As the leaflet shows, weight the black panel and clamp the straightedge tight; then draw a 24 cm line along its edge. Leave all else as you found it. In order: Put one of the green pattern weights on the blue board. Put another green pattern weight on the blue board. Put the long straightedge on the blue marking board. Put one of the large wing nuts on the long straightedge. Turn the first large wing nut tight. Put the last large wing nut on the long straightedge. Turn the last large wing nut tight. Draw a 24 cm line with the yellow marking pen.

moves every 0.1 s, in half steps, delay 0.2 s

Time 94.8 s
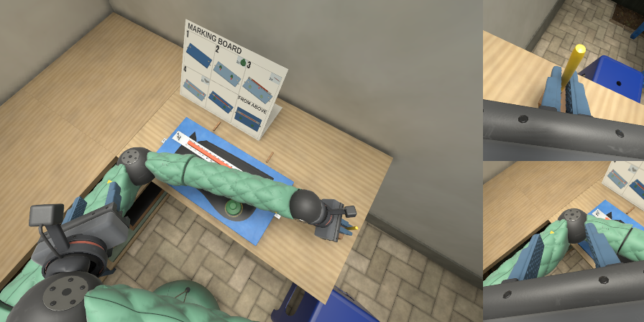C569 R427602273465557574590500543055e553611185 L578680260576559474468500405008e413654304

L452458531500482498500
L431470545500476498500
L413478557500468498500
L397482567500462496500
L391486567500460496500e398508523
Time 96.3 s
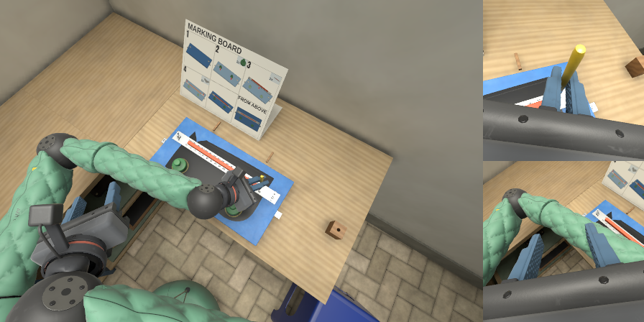C569 R427601273465557574590500543055e554611185 L507668299573553543551499414008e348654314

L472542500
L488534496500498498500
L496524494
L498514494
L498506496
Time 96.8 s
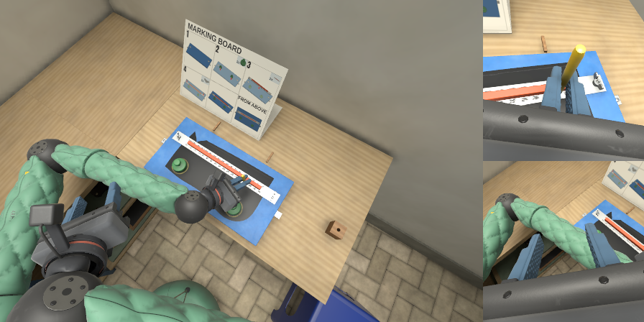C569 R427602274465557574590500543055e554611185 L499678301570551549559497419008e341659313

L500500496
hold
hold
L500500498
L502506500
L502508502
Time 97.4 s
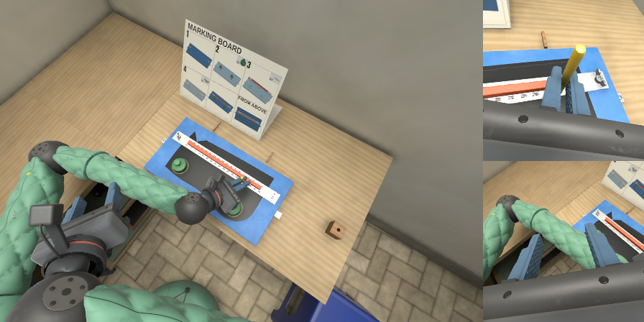C569 R427602273465557574590500543055e554611185 L498680301570551549559498419008e341660312

L502508502
L502506500
L502504500
L502502498
L500502500
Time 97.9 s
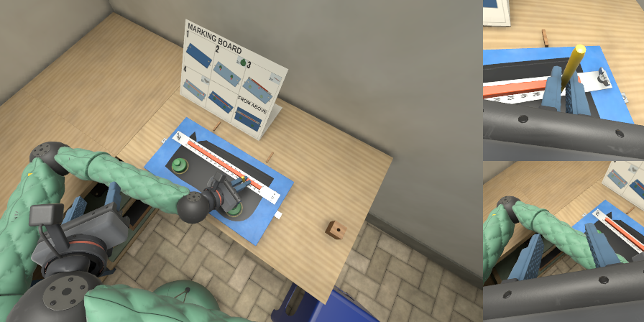C569 R427602274465557574590500543055e554611185 L499682301570551549559498419008e341661312

L492502504
L482500510e480494498
L472502518e468492496
L464502522e460490495
L458500527e452490493
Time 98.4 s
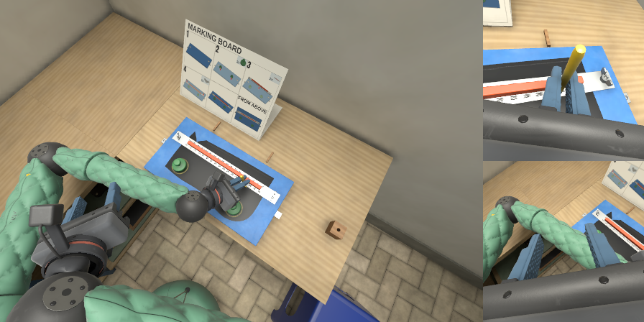C569 R427602273465557574590500543055e554611185 L497683303570551549559497419008e339661312

L454500531e448488491
L450500533e446488489
L450500531e446486489
L450500531502500500500
L450498533
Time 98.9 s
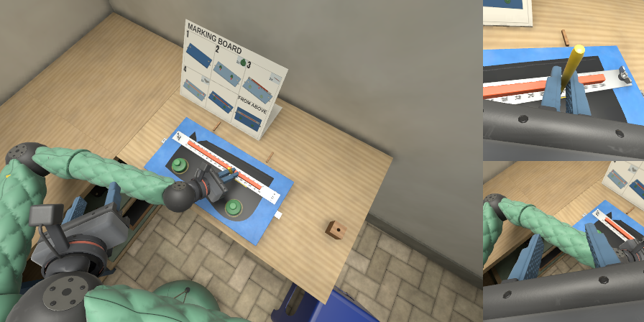C569 R427602273465557574590500543055e554611185 L487683310571551549559497419008e325657310

L448498533
L450498531
L452498531
L452498531e454482483
L452498531e456478483
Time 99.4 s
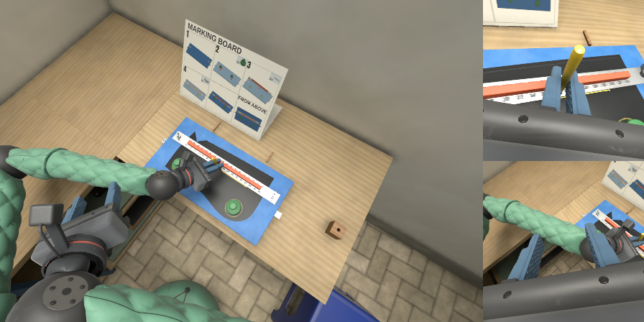C569 R427602273465557574590500543055e554611185 L473683319571550549558497419008e307653304

L450498533
R500498496 L450498531
L450498531
L454498529
L456498529
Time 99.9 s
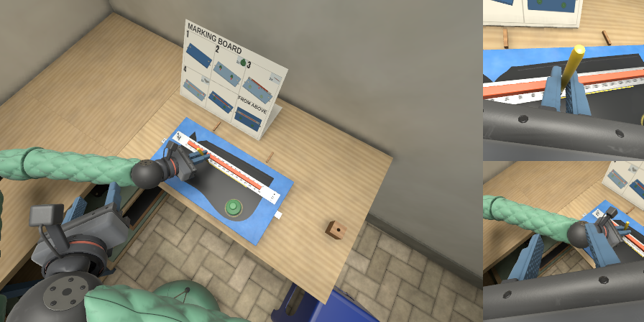C569 R427602273465557574590500543055e554611185 L461683327571551549559497419008e297648300

L462498523
L470498518
L480498512
L488498506
L494496502
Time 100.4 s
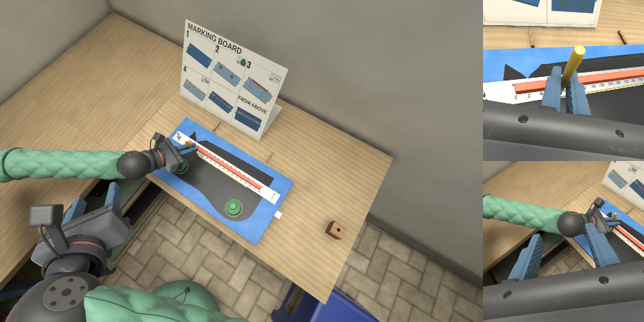C569 R427602273465557574590500543055e554611184 L450683334571551549559497419008e286644294

L498492500
L500488496
L500484496
L500484494
L500484494
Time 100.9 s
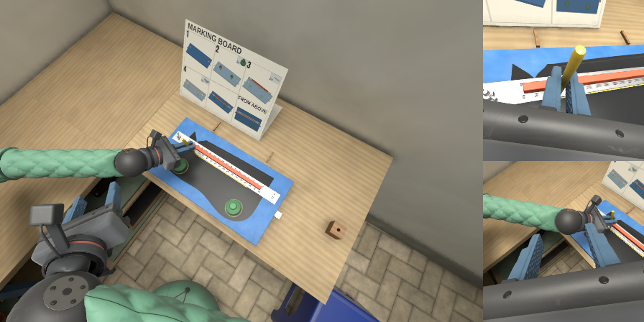C569 R427602274465557574590500543055e554611184 L449682335570551549559497419008e285644294

L500488496
L500490496
hold
hold
L500496498
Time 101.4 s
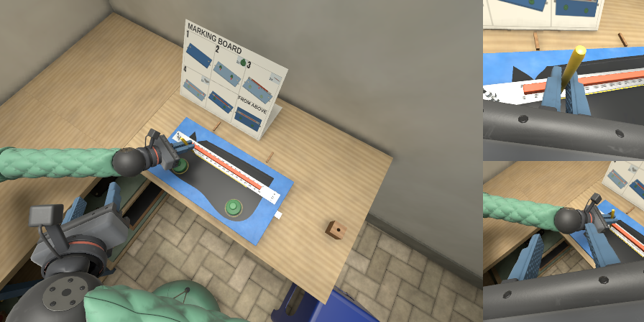C569 R427602273465557574590500543055e554611184 L449680334570551550559498419008e285643293

hold
L500492498
L502476496500500502500
L506458492500502504500
L520452486502504504500e522490516
L538454475500506504500
L560460465500510504500
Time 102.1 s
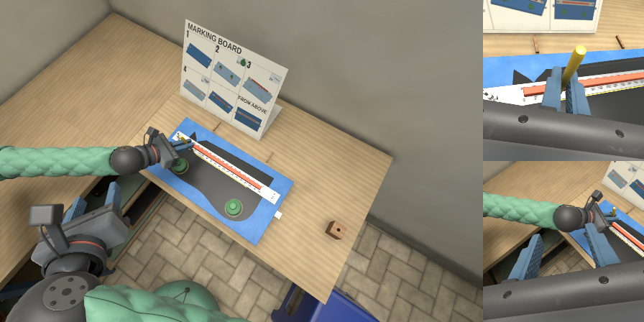C569 R427602273465557574590500543055e554611184 L449676334570552549558498419008e286642294

L579470453500514504500
L597482443500516502500
L609490435500516502500e603522549
L617494430500518502500e617518548
L617494432500518502500e619518542
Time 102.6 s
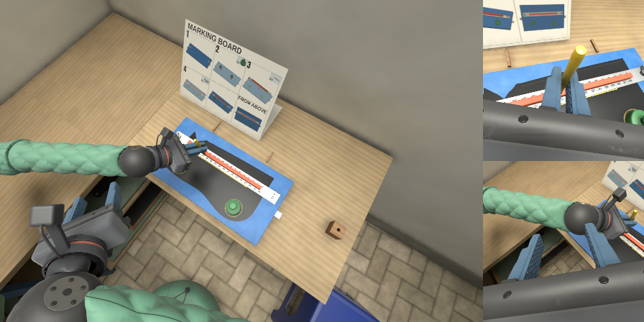C569 R427602273465557574590500543055e554611184 L466667325573554542550500413008e300643302

L615496430498518502500e619518536
L617494428498518500500e624518530
L617496430500518500500e628518524
L619494430500518502500e630514520
L619494428500518502500e632510514
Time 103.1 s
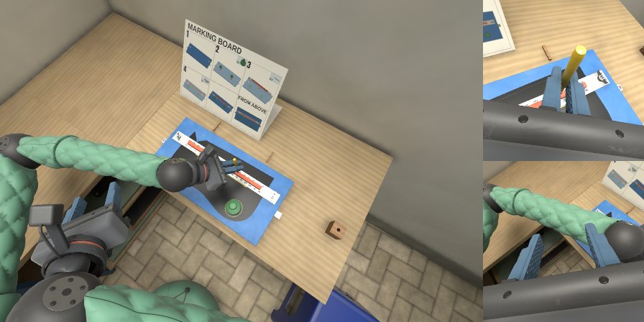C569 R427602273465557574590500543055e554611185 L496667308578556530536500407008e330647312

L613496430500516502500e622508508
L613496430500518500500e626508500
L615496428500518502500e626506496
L613496432500518502500e622504490
L617496428500518502500e626502484
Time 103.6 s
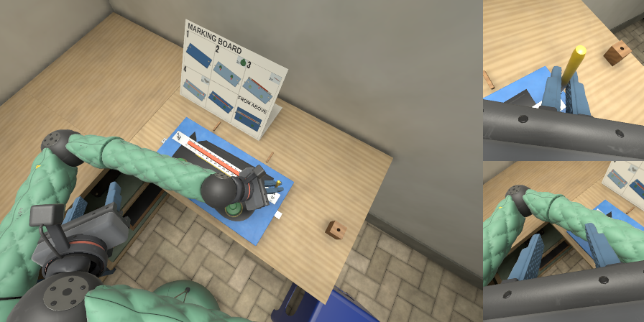C569 R427602273465557574590500543055e554611185 L527667290580557517520500402008e363649316

L615496430500518500500e624500478
L615498428500518500500e626498472
L605500437500516502500
L597500441500514502500
L579506451500512500500
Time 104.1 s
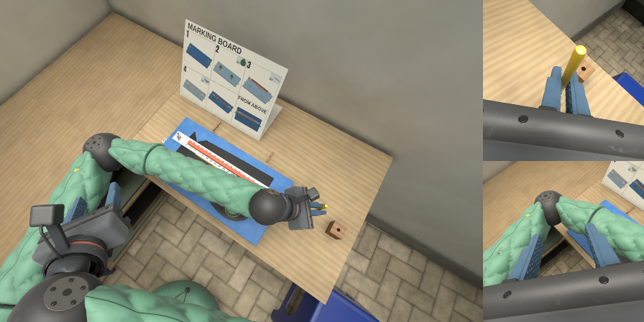C569 R427602273465557574590500543055e553611185 L557667273581559503504500400008e394647311

L561512461500510500500
L538514475500506500500
L520512486500504500500
L506510494e512508494
L500508496e508506496
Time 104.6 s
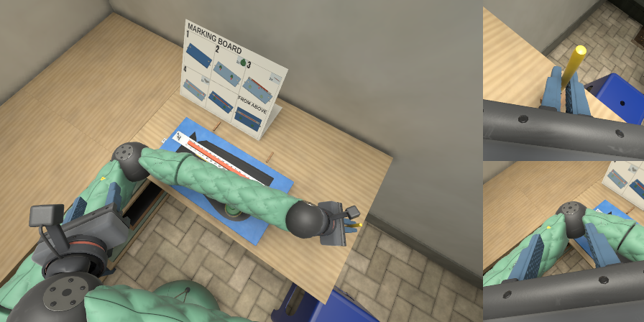C569 R427602273465557574590500543055e553611185 L576670261580560495494500400008e414648305

hold
L500500498
hold
hold
hold
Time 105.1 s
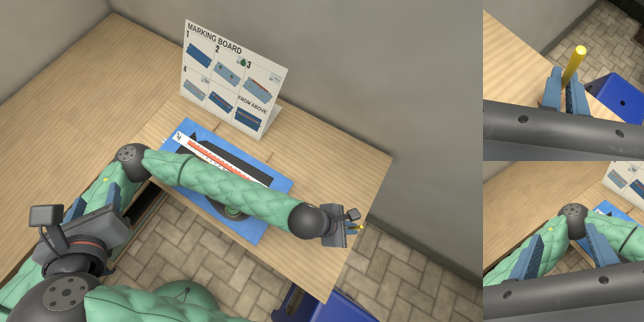C569 R427602273465557574590500543055e553611185 L577672261580560494493500400008e414649304

hold
hold
L498498498
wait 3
L500502496
L500508496
L500514498
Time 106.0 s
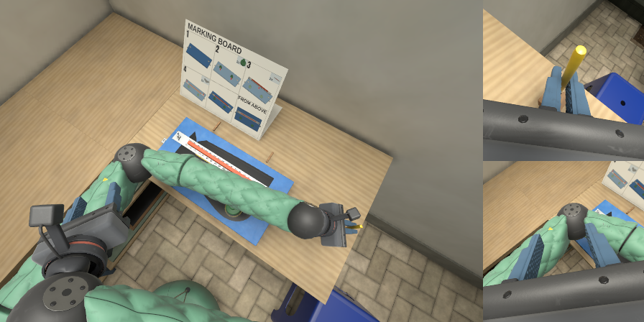C569 R427602273465557574590500543055e553611185 L577672261580560494493500400008e414649304

L500516498
L498520498
L498524496
L500528496
L500528498
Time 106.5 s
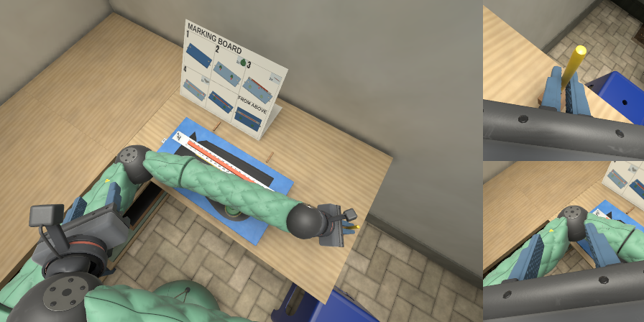C569 R427602273465557574590500543055e553611185 L577677261580560494493500400008e414652304

L500530498
L498532498e506518494
L500540498e506518494
L502538500e506518494
L502534500
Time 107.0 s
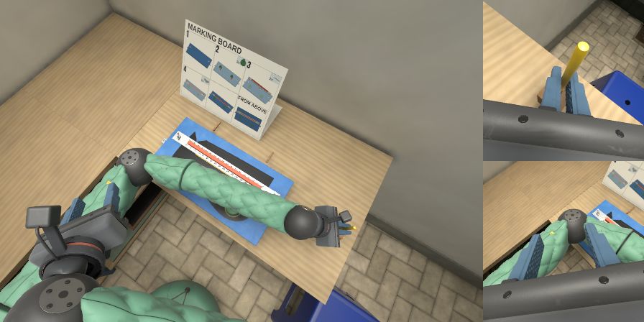C569 R427601273465557574590499543055e553611185 L577682261581558495493500400008e413655304

L500528498500500504540
L500524498500500504540
L498522498500498504540
L500500496502500500525
L498492494502500500500
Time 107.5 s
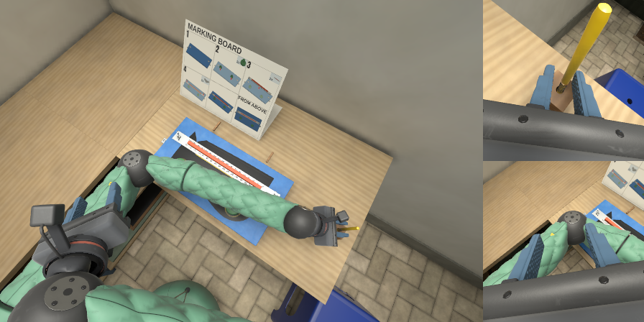C569 R428602274465557574590500543055e553611185 L577688261580559494493499400046e413658303

hold
hold
hold
hold
hold
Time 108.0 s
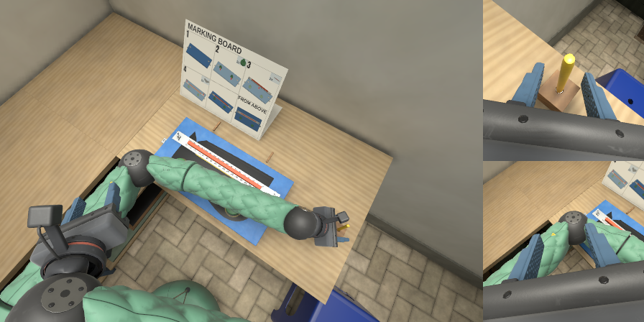C569 R427601273465557574590499543055e553611185 L577687261580559495493500400050e413658303

L478490498
L456480499
L438470503
L428460503
L420452505e438478525
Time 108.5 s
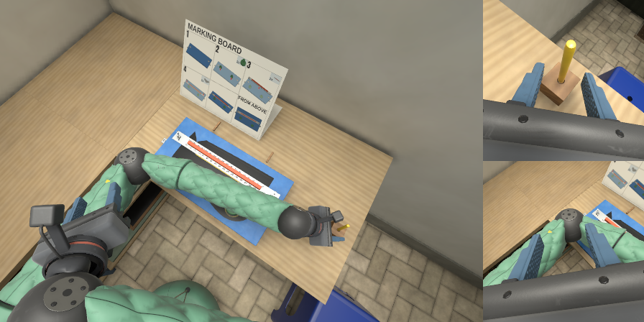C569 R427602273465557574590500543055e553611185 L570684261580559495493500400050e407657306

L420448503e434472525
L428450501
L440454501
L458466499
L474478498
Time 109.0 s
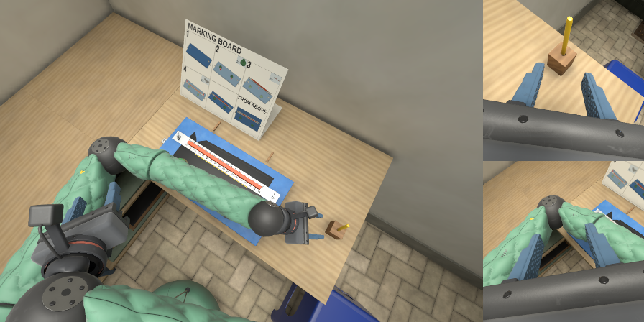C569 R427602273465557574590499543055e553611185 L551673263580559495494500400050e390651312

L488490498
hold
L500496496
hold
hold
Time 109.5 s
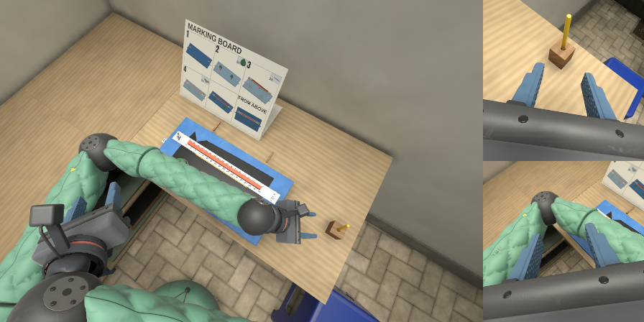C569 R427602273465557574590500543055e553611185 L547670263580559495493500400050e387649313

hold
hold
hold
hold
hold
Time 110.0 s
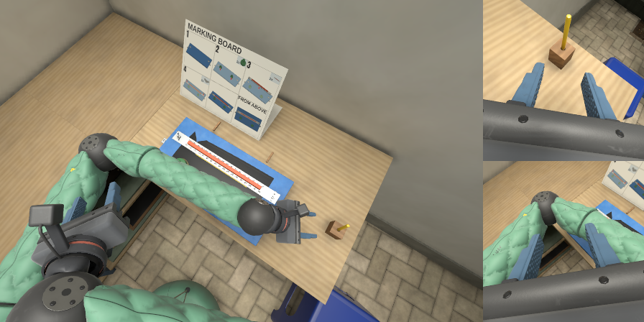C569 R427602273465557574590500543055e553611185 L547670263580559495493500400050e387649313

done
